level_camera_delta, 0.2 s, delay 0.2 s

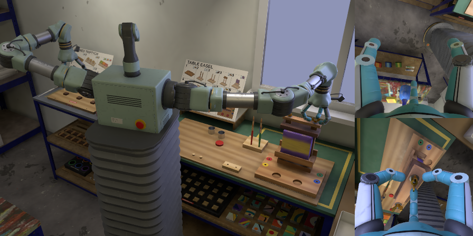R 597 813 1343, 0 100 0, -59 0 -80, 39, tips 0 -28 133, 24 14 132, -24 13 132. L -561 690 1645, 0 100 0, 99 0 17, 142, tips 0 82 147, 71 -41 147, -71 -41 147. Base. Camera 1131, -1 50 86, 100 3 0

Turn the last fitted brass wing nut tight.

R501500500500380500494t500505500i497498500m503498500 L500500500500500500500 B500500500
